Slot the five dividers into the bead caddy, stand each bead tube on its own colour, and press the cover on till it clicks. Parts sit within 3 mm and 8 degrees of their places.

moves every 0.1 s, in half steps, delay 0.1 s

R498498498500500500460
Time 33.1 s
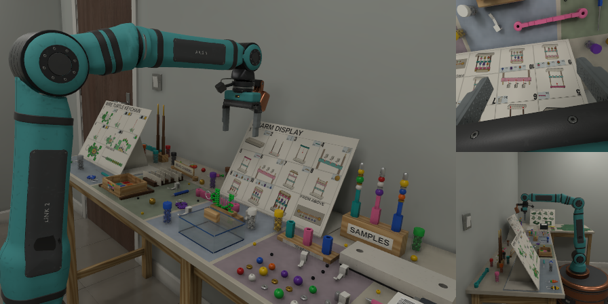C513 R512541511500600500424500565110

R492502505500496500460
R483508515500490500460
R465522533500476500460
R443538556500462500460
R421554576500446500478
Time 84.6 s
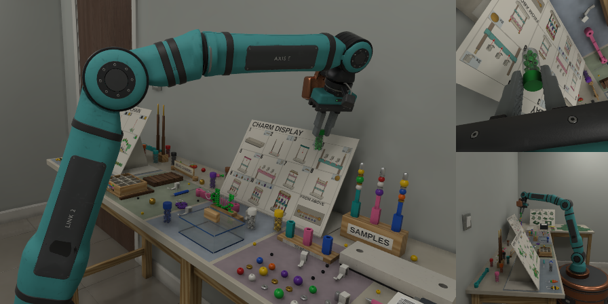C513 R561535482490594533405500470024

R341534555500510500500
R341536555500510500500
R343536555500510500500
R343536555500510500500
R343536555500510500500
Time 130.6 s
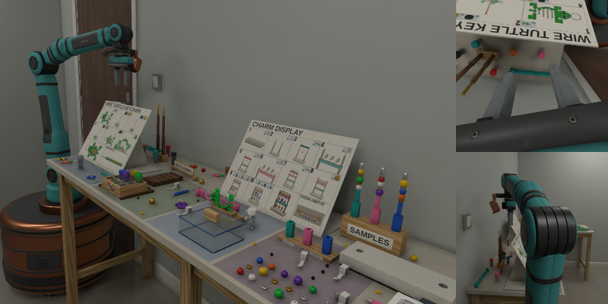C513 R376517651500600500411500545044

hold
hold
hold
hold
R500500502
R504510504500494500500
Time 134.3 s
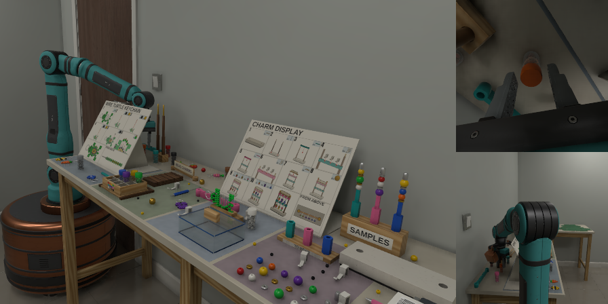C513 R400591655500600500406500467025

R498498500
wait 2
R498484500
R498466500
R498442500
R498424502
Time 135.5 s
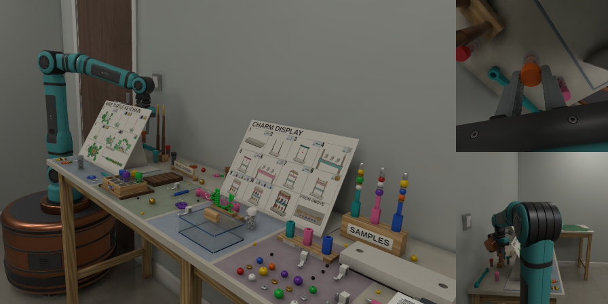C513 R400568654500600499406500466024

R512354449500502498500
R516358431500506498500
R519360415500508498500
R522366401500510500500
R523376390500512500500
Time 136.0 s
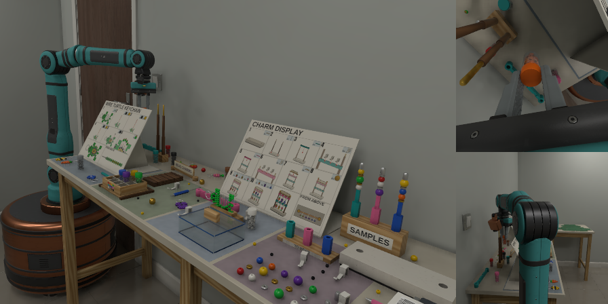C513 R404539642501600500405501468024

R520394377500512502500
R513414367500512502500
R508442360500514502500
R504470358498514502500
R502506358498514502500
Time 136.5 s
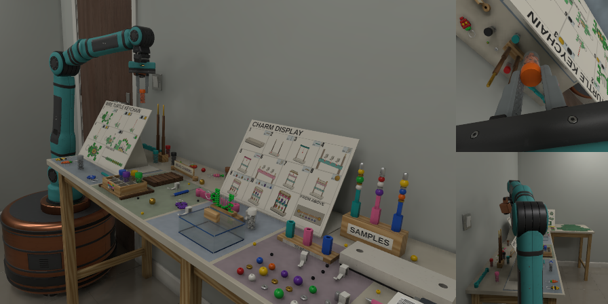C513 R407520616500600501403501476024

R502534358498514502500
R506564358498514500500
R507584362498514500500
R511600366498514500500
R515608371498512500500
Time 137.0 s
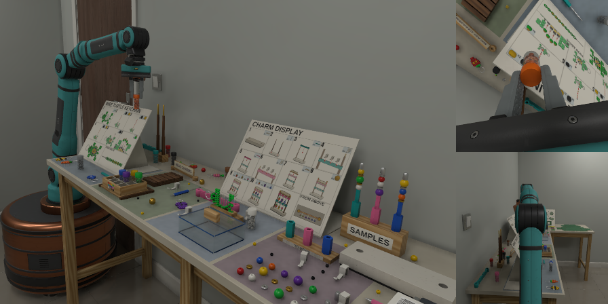C513 R409529588500600500401500486024

R516614375500512500500
R516616377500512500500
R518618379500512500500
R518616381498512500500
R517610391498512500500
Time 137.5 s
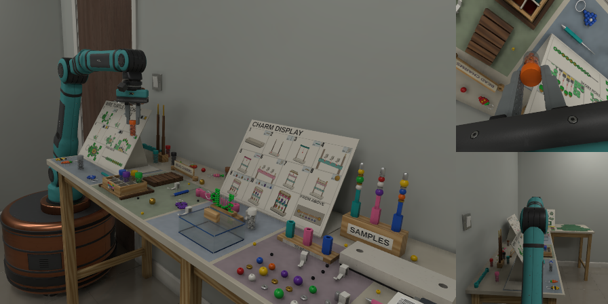C513 R412553562500600501400500495024

R514600403498510500500
R512576427498508498500
R508552449498506498500
R504526474
hold
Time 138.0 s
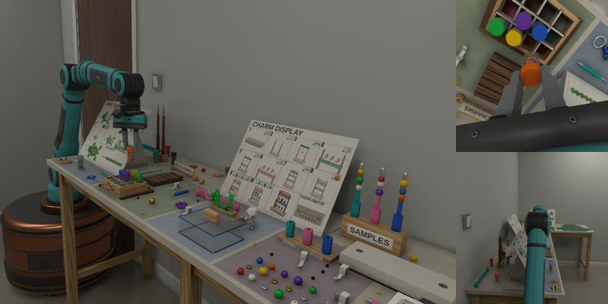C513 R415570545500600500400500501024

hold
hold
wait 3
R502498504
hold
hold
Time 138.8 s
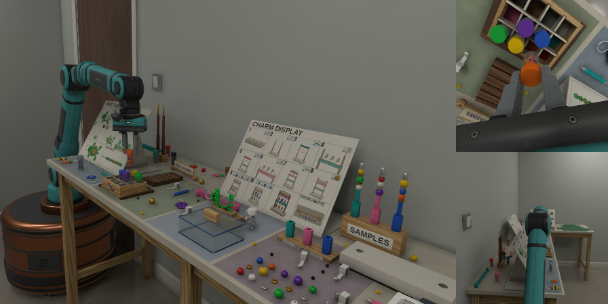C513 R415571544500600500400500501024

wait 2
R498506502
R498518502
R498538502
R498552502
R498554502
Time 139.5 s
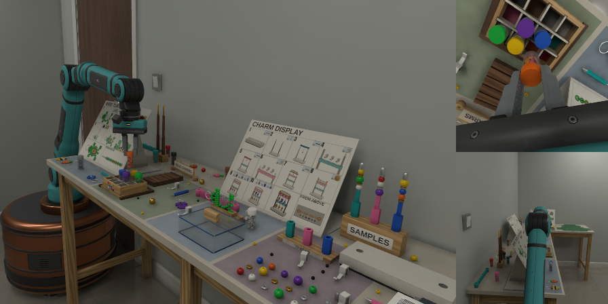C513 R415575544500600500400500501024

R498548502
R500542502
R500540502
R500538504
R500530504
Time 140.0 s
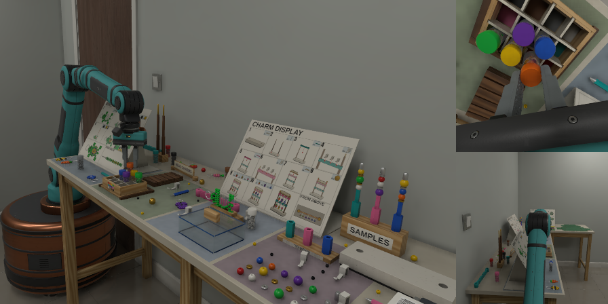C513 R415585544500600500400500501024

R500518502
hold
R498500502
hold
hold
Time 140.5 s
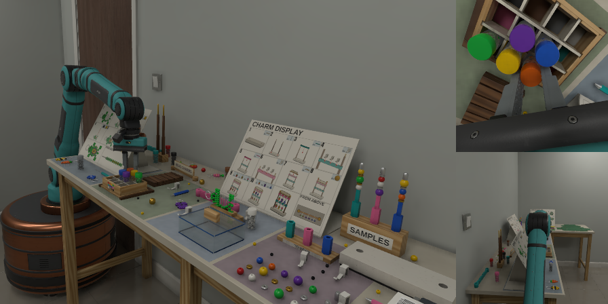C513 R415589544500600500400500501024

hold
R500498502500500502510
R500498502500500500507
hold
hold
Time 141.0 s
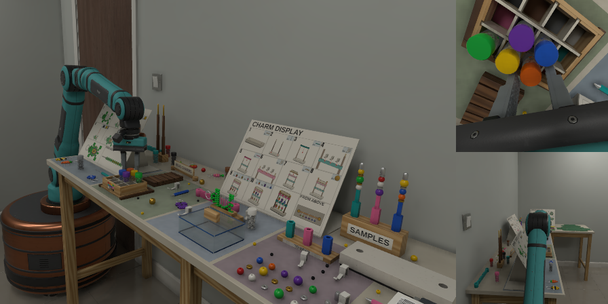C513 R415589544500600500400500501031

hold
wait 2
R500482502
R500466504
R497438512502504500500
R494418526504510500500
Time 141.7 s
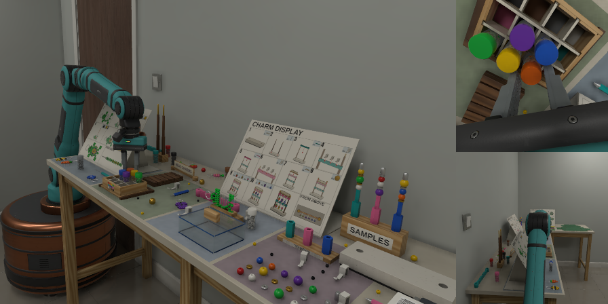C513 R415586544500600500400500501031

R490396553510522501500
R483382579514534499500
R479376603518542498500
R478376615518548496513
R478380621521550494500
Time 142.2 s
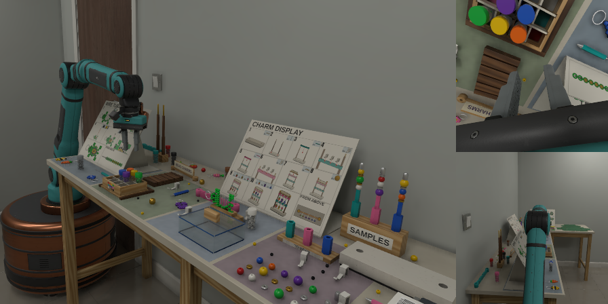C513 R412565557502600508402500521035

R480384625519552494500
R479386627519552492500
R481390629517552491500
R485396633517552489500
R486404639515554489500
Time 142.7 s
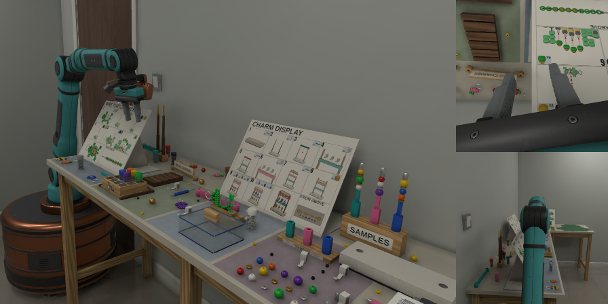C513 R409542582512598518416500555044

R490420646515556487500
R493438654513558485500
R497464658513560483500
R501490661511560483500
R503518659509560483500
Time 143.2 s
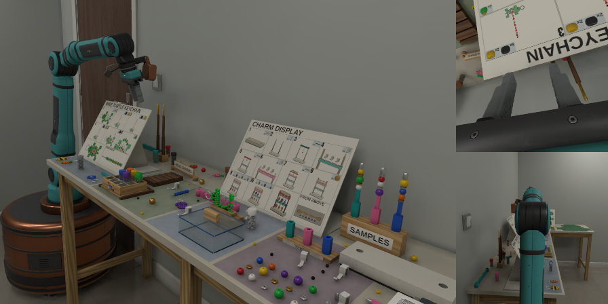C513 R407529612529594519445500583044

R505542653507560483500
R506562647506558480500
R509576639504558480500
R513588632502556480500
R520598622500556480500
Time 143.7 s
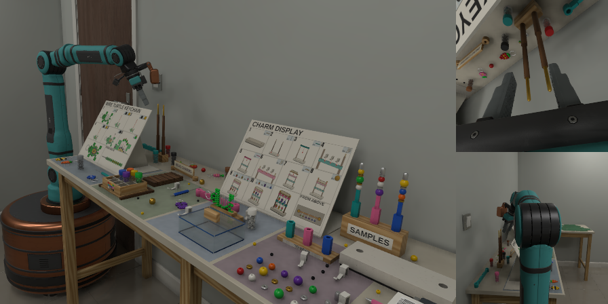C513 R409539643545589507484501599044

R529610607500556478500
R541618588498558478500
R554626557498558478500
R566628528496558480500
R572622498495552484500
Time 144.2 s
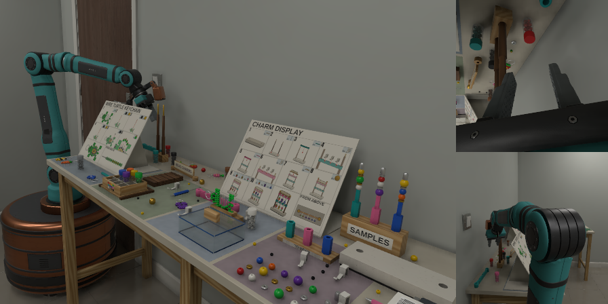C513 R416562661556582485525501597044

R572606478495546488500
R558580473497534492500
R542552473497524494500
R521528484498514496500
hold
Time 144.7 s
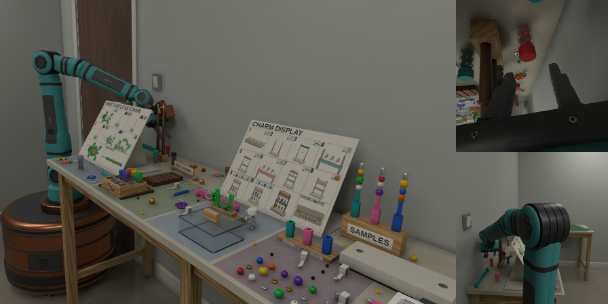C513 R429581657555577467551500586044

hold
hold
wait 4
R496498498
hold
hold
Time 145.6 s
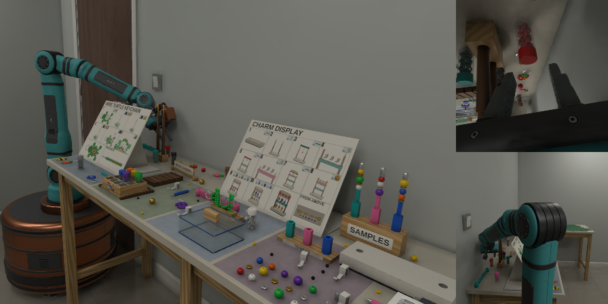C513 R430582656554577466553500585044

hold
hold
R498508502
R496518500
R496534500
R498542500
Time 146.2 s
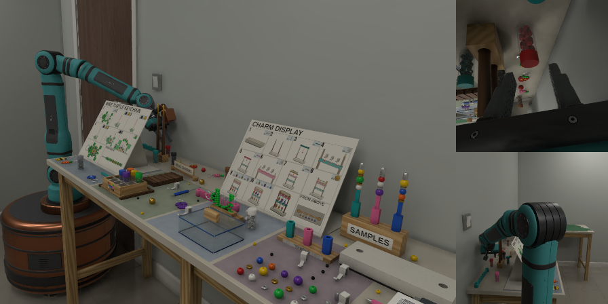C513 R429584656554577466553500585044

R498542500
R498534502
R498520502
hold
R498500500
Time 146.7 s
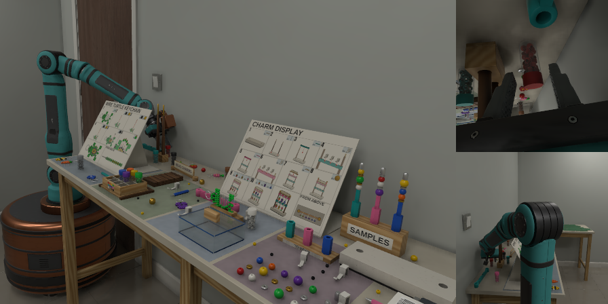C513 R429591656554577466553500585044

R498498500500500500460
R498496500500500500460
R498496500500500500460
R498496500500500500476
hold
